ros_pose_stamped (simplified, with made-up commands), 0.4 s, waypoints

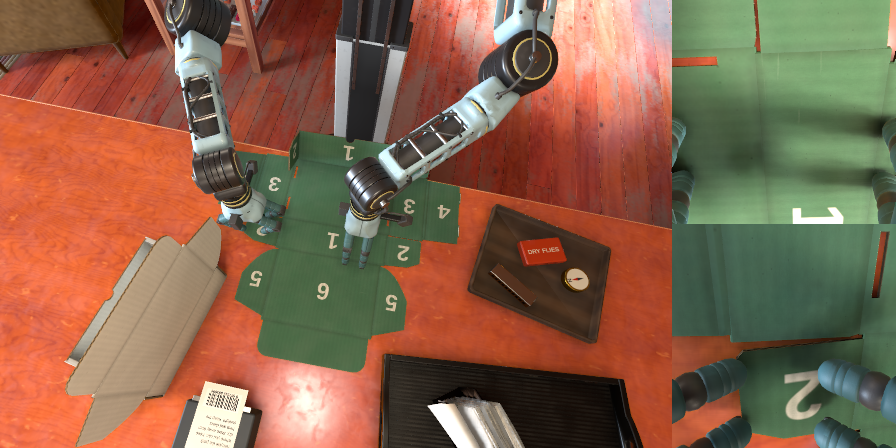R 561 -146 8, 0 12 -99, -5 99 12, 34, tips 19 -26 110, 19 24 109, -19 24 109, -19 -26 110. L 534 80 14, 0 0 -100, 100 0 0, 112, tips 19 66 131, 19 -66 131, -19 -66 131, -19 66 131. Base. Camera 826 76 744, -38 -7 -92, -22 98 2
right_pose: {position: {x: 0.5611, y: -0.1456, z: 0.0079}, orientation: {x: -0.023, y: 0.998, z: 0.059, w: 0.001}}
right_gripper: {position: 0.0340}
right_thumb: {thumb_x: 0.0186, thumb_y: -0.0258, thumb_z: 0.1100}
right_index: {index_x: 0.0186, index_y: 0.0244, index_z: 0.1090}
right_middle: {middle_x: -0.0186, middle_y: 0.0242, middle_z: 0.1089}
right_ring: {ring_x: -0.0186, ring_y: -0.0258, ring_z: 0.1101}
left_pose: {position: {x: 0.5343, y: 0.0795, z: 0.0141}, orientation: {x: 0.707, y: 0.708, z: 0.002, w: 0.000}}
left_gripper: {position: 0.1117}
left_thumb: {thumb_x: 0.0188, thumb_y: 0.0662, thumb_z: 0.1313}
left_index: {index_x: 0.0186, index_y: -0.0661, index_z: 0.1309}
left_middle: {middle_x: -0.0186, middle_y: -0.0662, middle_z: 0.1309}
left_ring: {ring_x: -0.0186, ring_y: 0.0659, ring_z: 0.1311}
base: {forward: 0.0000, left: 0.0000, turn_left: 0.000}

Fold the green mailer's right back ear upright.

right_pose: {position: {x: 0.5612, y: -0.1151, z: 0.0510}, orientation: {x: -0.026, y: 0.993, z: 0.114, w: -0.001}}
right_gripper: {position: 0.0246}
right_thumb: {thumb_x: 0.0186, thumb_y: -0.0219, thumb_z: 0.1081}
right_index: {index_x: 0.0186, index_y: 0.0184, index_z: 0.1070}
right_middle: {middle_x: -0.0186, middle_y: 0.0182, middle_z: 0.1068}
right_ring: {ring_x: -0.0186, ring_y: -0.0200, ring_z: 0.1072}
left_pose: {position: {x: 0.5336, y: 0.0794, z: 0.0000}, orientation: {x: 0.705, y: 0.710, z: 0.003, w: -0.002}}
left_gripper: {position: 0.1015}
left_thumb: {thumb_x: 0.0177, thumb_y: 0.0610, thumb_z: 0.1331}
left_index: {index_x: 0.0186, index_y: -0.0531, index_z: 0.1358}
left_middle: {middle_x: -0.0186, middle_y: -0.0553, middle_z: 0.1342}
left_ring: {ring_x: -0.0186, ring_y: 0.0562, ring_z: 0.1340}
base: {forward: -0.0002, left: -0.0002, turn_left: 0.000}
